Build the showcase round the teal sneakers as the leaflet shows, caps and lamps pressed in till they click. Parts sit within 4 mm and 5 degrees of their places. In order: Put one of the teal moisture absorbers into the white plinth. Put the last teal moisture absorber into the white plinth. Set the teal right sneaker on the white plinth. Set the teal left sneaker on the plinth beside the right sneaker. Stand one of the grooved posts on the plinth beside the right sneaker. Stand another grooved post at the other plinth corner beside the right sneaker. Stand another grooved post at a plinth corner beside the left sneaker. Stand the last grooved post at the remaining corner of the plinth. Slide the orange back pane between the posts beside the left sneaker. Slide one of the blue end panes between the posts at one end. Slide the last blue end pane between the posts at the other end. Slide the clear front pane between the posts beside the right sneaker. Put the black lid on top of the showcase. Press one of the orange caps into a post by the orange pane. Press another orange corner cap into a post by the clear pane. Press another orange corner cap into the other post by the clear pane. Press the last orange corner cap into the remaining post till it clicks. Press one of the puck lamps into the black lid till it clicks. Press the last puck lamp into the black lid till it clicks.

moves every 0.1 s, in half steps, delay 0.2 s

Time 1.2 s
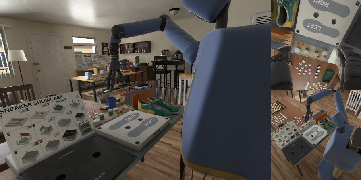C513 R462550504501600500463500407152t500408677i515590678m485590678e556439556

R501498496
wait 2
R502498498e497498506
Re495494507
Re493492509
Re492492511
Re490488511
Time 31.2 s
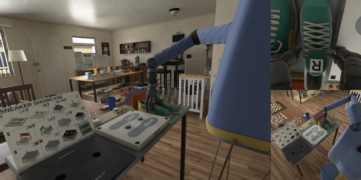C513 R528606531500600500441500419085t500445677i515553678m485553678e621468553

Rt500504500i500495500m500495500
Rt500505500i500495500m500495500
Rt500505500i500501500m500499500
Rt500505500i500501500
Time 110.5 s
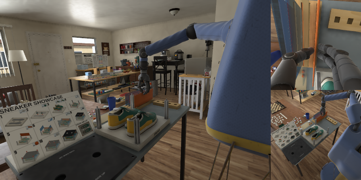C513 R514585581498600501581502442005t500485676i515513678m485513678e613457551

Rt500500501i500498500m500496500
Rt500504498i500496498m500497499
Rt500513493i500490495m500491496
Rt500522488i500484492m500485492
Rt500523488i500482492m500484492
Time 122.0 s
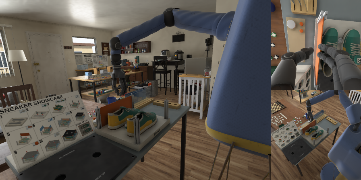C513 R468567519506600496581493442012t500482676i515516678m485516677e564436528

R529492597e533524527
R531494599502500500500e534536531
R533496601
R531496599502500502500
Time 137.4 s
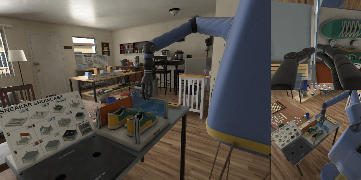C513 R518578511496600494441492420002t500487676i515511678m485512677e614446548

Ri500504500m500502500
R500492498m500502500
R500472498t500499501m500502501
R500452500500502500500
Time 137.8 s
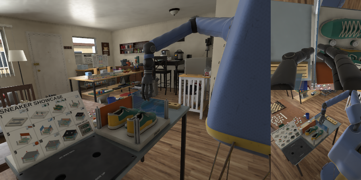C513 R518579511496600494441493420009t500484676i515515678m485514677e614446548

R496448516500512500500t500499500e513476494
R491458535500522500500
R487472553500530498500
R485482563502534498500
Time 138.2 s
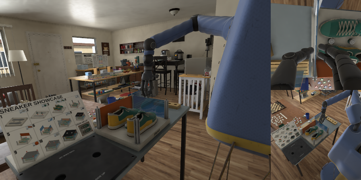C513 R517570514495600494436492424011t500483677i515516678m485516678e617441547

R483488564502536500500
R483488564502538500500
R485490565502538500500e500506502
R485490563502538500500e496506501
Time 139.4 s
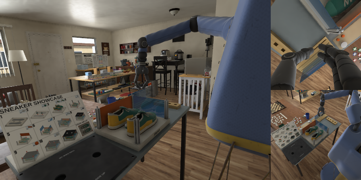C513 R507566557495600499400495494012t500482676i515516678m485516678e614445548

R483500564502538500500
R483500564502538500500
R483502562500536500500
R485502563500536498500
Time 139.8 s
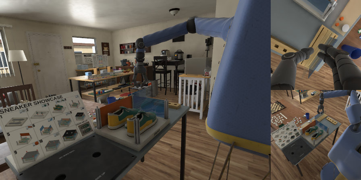C513 R503566571495600500402495522012t500482676i515516678m485516678e609448548

R485504565502538498500
R484508560502536500500e456522496
R487516551502530500500
R491522537502522500500
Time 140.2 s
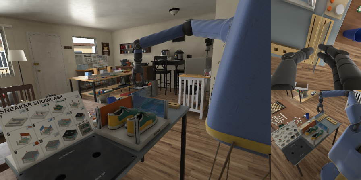C513 R500568586497600501412497547012t500482676i515516678m485516678e601452548

R495530520502512500500
R499530506
R502520498
R501506496502500500500
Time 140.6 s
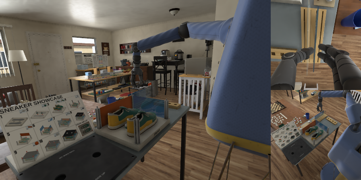C513 R498574593497600501419497559012t500482676i515517678m485516678e597457548

hold
hold
hold
hold
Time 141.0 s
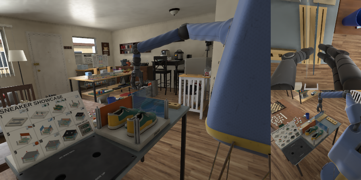C513 R498576593497600502419496559012t500482676i515517678m485516678e597457548

hold
R502506498497500495500
R502514498493500491500
R500522498493500491500
R500524498497500494500
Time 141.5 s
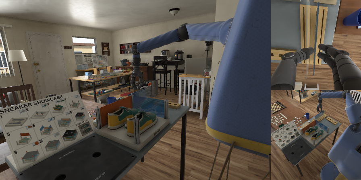C513 R498578593500600499419500559012t500482676i515516678m485516678e593458547

R500522500499500496500
R496516499500500498500
R494514501
R494510501e477510493
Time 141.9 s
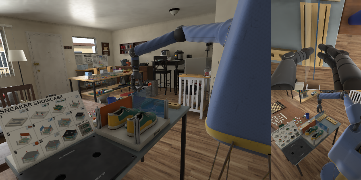C513 R498583594504600497419504559012t500482676i515517678m485516678e588462546

R496504499e482510496
Re488508496
hold
hold
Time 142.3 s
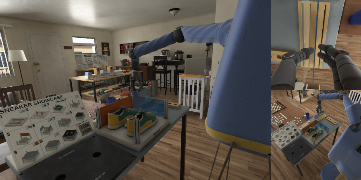C513 R497585594503600498419504559012t500482676i515517678m485516678e586462545

hold
R501498496
Rt500504500i500495500m500495500
hold
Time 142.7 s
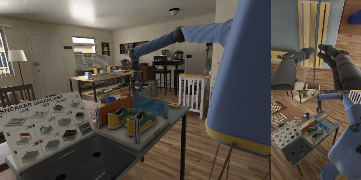C513 R497585594503600498419504559011t500482676i515516678m485516678e586462545

Rt500504500i500495500m500495500
Rt500504500i500495500m500494500
Rt500504500i500495500m500495500
Rt500503499i500497499m500497499
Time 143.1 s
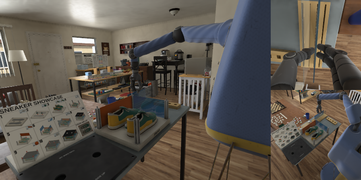C513 R497585594503600498419504559002t500486676i515511678m485511679e586462545

Rt500512494i500491495m500491495
Rt500520489i500485492m500485492
Rt500522488i500483492m500483491
R501492496t500522489i500483492m500482492
R500476498
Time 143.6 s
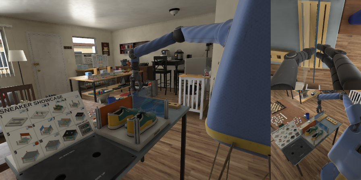C513 R497585594503600498419504559000t500488676i515509677m485509678e586462545

R498454498
R496440497
R496438497
R498452500
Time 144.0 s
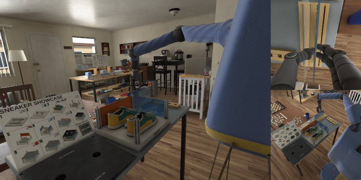C513 R497580594503600498419504559000t500489676i515509677m485509678e587459545

R500478498
hold
hold
R501468496
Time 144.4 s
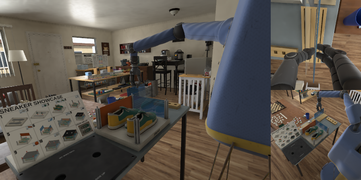C513 R496573595503600498419504559000t500489676i515509677m485509678e587456545

R501436496e491470491
R501406496500498500500
R503396494500496500500
R501390492500492500500e487440478
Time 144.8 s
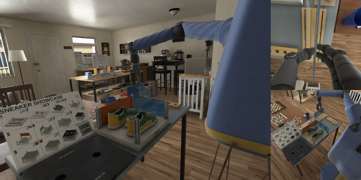C513 R496565595503600498419504559000t500489676i515509677m485509678e588450543

R499388492500490500500e482428471
R496386483500488500500e482434471
R497388475500484500500e484432468
R496398459500478500500e489428464
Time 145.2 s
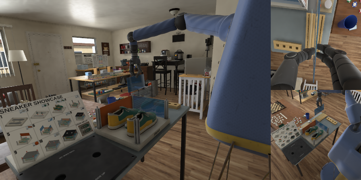C513 R496542594502600498416503554000t500489676i515509677m485509678e589434539

R491406444500472500500e494434467
R486422423500470500500e506448475
R482438409500470502500e509458481
R481454401500472502500
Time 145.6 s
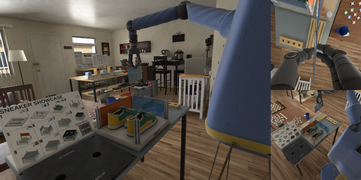C513 R494521585502600499407502538000t500489676i515509677m485509678e591419532

R480464396500474500500
R478476392498476500500
R477482390498476502500e497484490
R479486390498476502500e497486490
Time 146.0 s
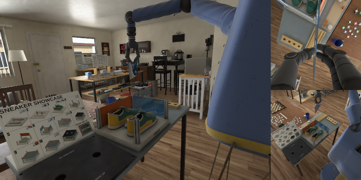C513 R490513564501600500402501518000t500489676i515509677m485509678e595412530

R479488388498476502500e491490491
R477494388498478502500e487494492
R477496390498480502500e483494492
R477498390498480502500e479496491
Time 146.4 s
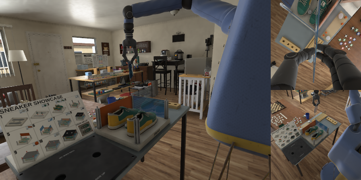C513 R486511541500600500400500501000t500489676i515509677m485509678e594408527

R477500390498480502500e477498491
R477502388496478501500e473500490
R479504390496478501500e469500488
R479506390498480502500e467500487
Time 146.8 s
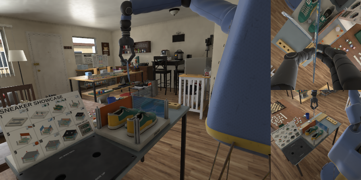C513 R481511519499600499401499486000t500489676i515509677m485509678e590405524

R479508390498480502500e464500485
R477508388498478502500e460502484
R477510390498478502500e456504482
R478512392498478502500e454506482
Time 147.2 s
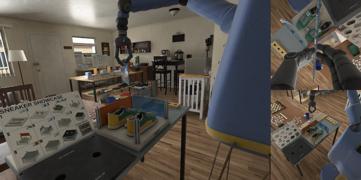C513 R475513493498600498405497468000t500489676i515509677m485509678e582404520

R478516392496478501500e452508479
R480518396496478501500e450508479
R478520392498474502500e445510474
R478524392498472502500e443510472
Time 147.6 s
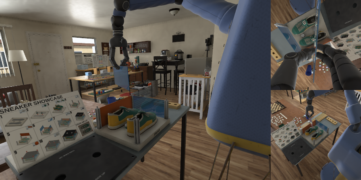C513 R471517473498600496411497455000t500489676i515509677m485509678e572404514

R480530394498470502500e441516472
R481536403496468501500e440534484
R482544413496466501500e441542488
R487550436496466501500e451538491
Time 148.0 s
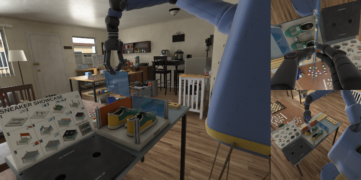C513 R467523451498600495422495437000t500489676i515509677m485509678e559407508

R492554456498468502500e464532495
R497548479498480502500e477532503
R501540492498490502500e487528508
R501522496t500521489m500482491
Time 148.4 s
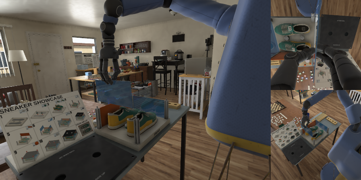C513 R464534439499600493439494421000t500489676i515509677m485509678e550413506

R500508498
hold
hold
R501496496
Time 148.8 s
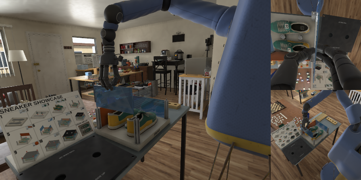C513 R464539439499600491441492419000t500489676i515509677m485509678e550415507

hold
hold
R507502505
R511508512502498500500
R509510509
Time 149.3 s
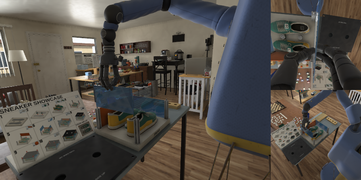C513 R464539440499600491441492420000t500489676i515509677m485509678e550416507

R502510502
R500510498
R501508496
R501506496
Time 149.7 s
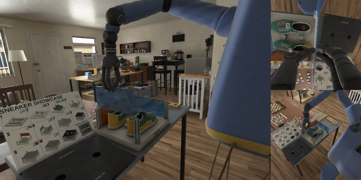C513 R465542441499600492442493419000t500489676i515509677m485509678e550417508

R501506496
R498506498
R498504500
R498502500
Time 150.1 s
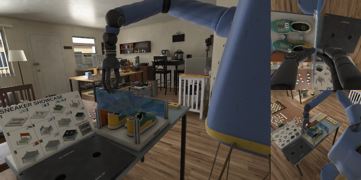C513 R465544441499600492442493419000t500489676i515509677m485509678e549418509

R498502498
R499504496
R501506496
R501508496
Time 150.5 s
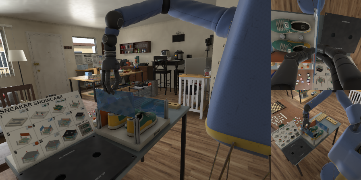C513 R465546442499600492442493419000t500489676i515509677m485509678e549419509

R500510498
R500506498
R501502496
hold
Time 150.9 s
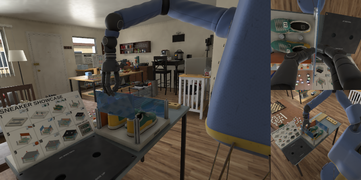C513 R465548442499600492442493419000t500489676i515509677m485509678e548421509

R501498496
hold
hold
R505514495502500502500
R509532491503500505500e492514501
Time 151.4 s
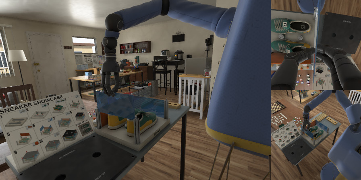C513 R465548442499600492442493419000t500489676i515509677m485509678e548421509

R509546493
R505552495504500503500
R503560496
R501562496e479544505
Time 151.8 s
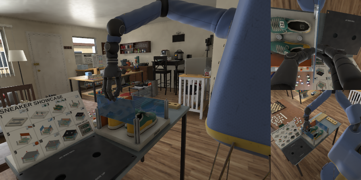C513 R466559441496600495442493419000t500489676i515509677m485509678e546426510

R501562496e481542505
R501558496e481538503
R502544498
R502532498
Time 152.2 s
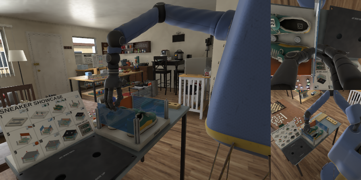C513 R466573441496600495442493419000t500489676i515509677m485509678e541434510

R500526498
R500520498
R501510496
hold
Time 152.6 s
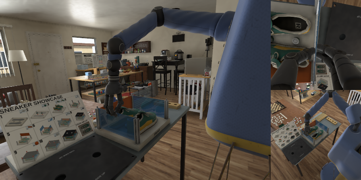C513 R466578441496600495442493419000t500489676i515509677m485509678e539439511

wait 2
R500500498t500511495i500492497m500490496
Rt500499500i500499500m500499500
Rt500498500i500501500m500501500
Rt500498500i500503500m500503500
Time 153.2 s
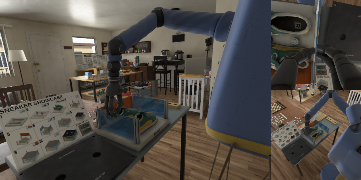C513 R466578441496600495442493419000t500488676i515510678m485509678e539439511

Rt500497500i500504500m500504500
hold
Ri500503500m500503500
Rt500499500i500503500m500503500
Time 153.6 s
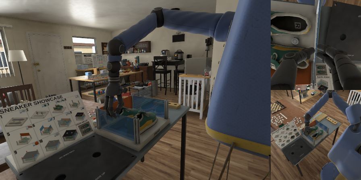C513 R466579441496600495442493419006t500484676i515513678m485513678e539439511

Rt500499500
Rm500502500
R500484498t500499501
R500462498
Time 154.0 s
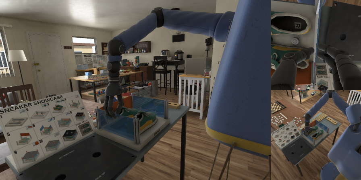C513 R466579441496600495442493419010t500483676i515516678m485516678e539439511

R505446511500496500500e525466508
R513444536500488500500e540458516
R519454565500480500500e554464530
R524466588500472498500e563474539
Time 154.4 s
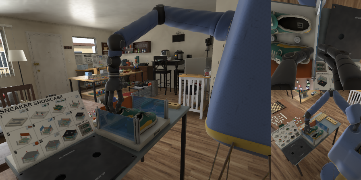C513 R467570444496600495445493417011t500482677i515516678m485516678e544432512

R527478601500468498500e563482539
R526482603500468498500e564482537
R528486603502468500500e562484535
R529488601502468500500e558486530
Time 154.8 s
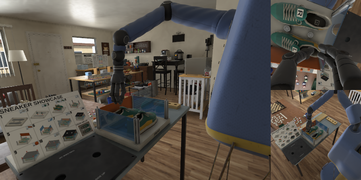C513 R473564465498600493465493407011t500482677i515516678m485516678e559427520

R527488601502468498500e553488525
R526490603502468498500e551496527
R528492605502468500500e555520540
R530494603502468500500e555530542
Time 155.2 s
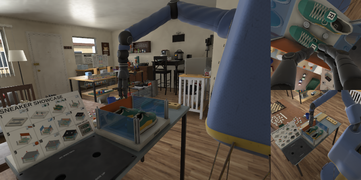C513 R479562487499600493488493401011t500482677i515516678m485516678e571424526

R528496603502470498500e551540541
R528494603502468498500e546534535
R528496603502468500500e546538535
R529496601504468501500e539528526
